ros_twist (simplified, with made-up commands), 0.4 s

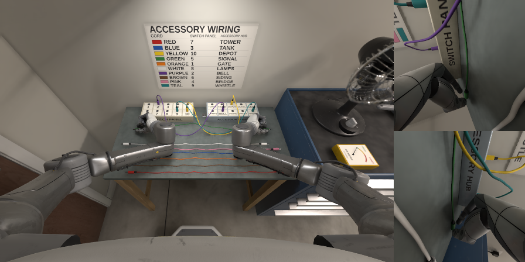R 633 -342 22, 6 -86 -50, 100 7 0, 5, tips 16 35 134, 17 65 136, 7 47 80, -11 44 71. L 634 293 24, 1 87 -50, -100 2 1, 5, tips 16 -35 135, 17 -66 136, 7 -47 80, -11 -44 71. Base. Head 0 54. Camera 129 -1 703, 58 0 -81, 0 -100 0

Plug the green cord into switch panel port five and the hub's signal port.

right_twist: {linear: {x: -0.001, y: 0.000, z: -0.029}, angular: {x: -0.01, y: 0.00, z: 0.06}}
right_gripper: {position: 0.006}
right_thumb: {thumb_x: 0.000, thumb_y: 0.000, thumb_z: 0.000}
right_index: {index_x: 0.000, index_y: 0.000, index_z: 0.000}
right_middle: {middle_x: 0.000, middle_y: 0.000, middle_z: 0.000}
right_ring: {ring_x: 0.000, ring_y: 0.000, ring_z: 0.000}
left_twist: {linear: {x: -0.001, y: -0.002, z: -0.030}, angular: {x: -0.01, y: -0.02, z: -0.02}}
left_gripper: {position: 0.005}
left_thumb: {thumb_x: 0.000, thumb_y: 0.000, thumb_z: 0.000}
left_index: {index_x: 0.000, index_y: 0.000, index_z: 0.000}
left_middle: {middle_x: 0.000, middle_y: 0.000, middle_z: 0.000}
left_ring: {ring_x: 0.000, ring_y: 0.000, ring_z: 0.000}
cmd_vel: {linear: {x: 0.000, y: 0.000}, angular: {z: 0.000}}
head: {pan: 0.00, tilt: 0.00}
